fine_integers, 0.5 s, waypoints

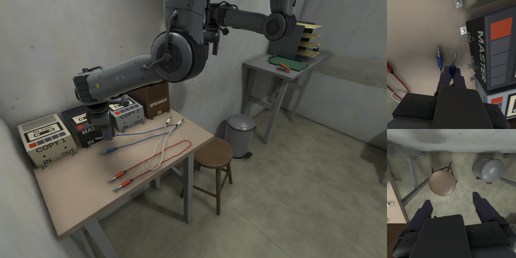R 302 -319 219, 0 0 -100, 0 -100 0, 94. L 345 361 59, 7 -5 -100, 78 -61 9, 13. Base. Camera -238 646 533, 44 -66 -61, -82 -57 3
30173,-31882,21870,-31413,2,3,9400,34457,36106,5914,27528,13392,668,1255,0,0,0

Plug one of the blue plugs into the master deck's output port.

30175,-31869,21901,-31416,1,0,9400,32230,34651,7961,31078,2088,109,6,-12,-9,3
